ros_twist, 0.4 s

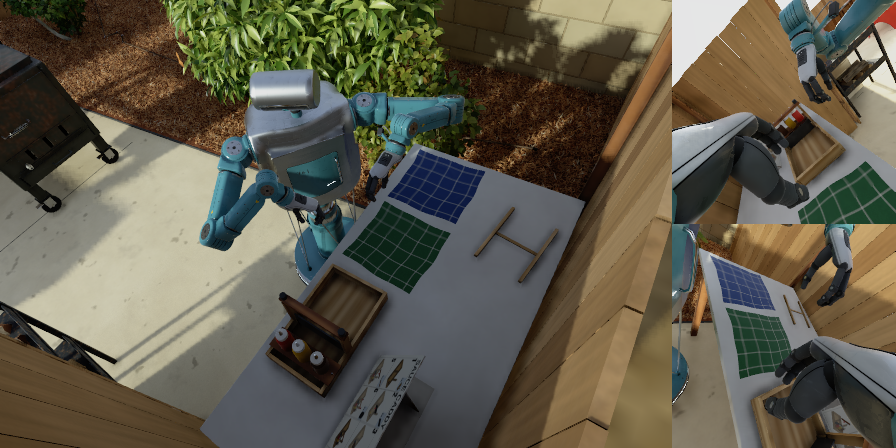R 371 -86 258, 2 -9 -100, 35 93 -8, 31, tips 15 24 124, 24 70 126, 6 70 125. L 397 155 313, 14 -20 -97, -55 80 -25, 61, tips 15 -9 124, 21 -84 126, 4 -84 126. Base. Camera 1199 -107 1330, -58 7 -81, 32 94 -15

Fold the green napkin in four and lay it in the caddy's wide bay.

right_twist: {linear: {x: -0.037, y: 0.173, z: -0.162}, angular: {x: 0.06, y: 0.06, z: 0.75}}
right_gripper: {position: 0.038}
right_thumb: {thumb_x: -0.001, thumb_y: -0.006, thumb_z: 0.003}
right_index: {index_x: 0.000, index_y: 0.004, index_z: -0.001}
right_middle: {middle_x: 0.000, middle_y: 0.008, middle_z: 0.000}
left_twist: {linear: {x: 0.101, y: 0.080, z: -0.178}, angular: {x: 0.15, y: 0.10, z: -0.02}}
left_gripper: {position: 0.053}
left_thumb: {thumb_x: 0.000, thumb_y: -0.018, thumb_z: 0.000}
left_index: {index_x: 0.000, index_y: 0.010, index_z: 0.000}
left_middle: {middle_x: 0.000, middle_y: 0.008, middle_z: -0.002}
cmd_vel: {linear: {x: 0.000, y: 0.001}, angular: {z: 0.000}}
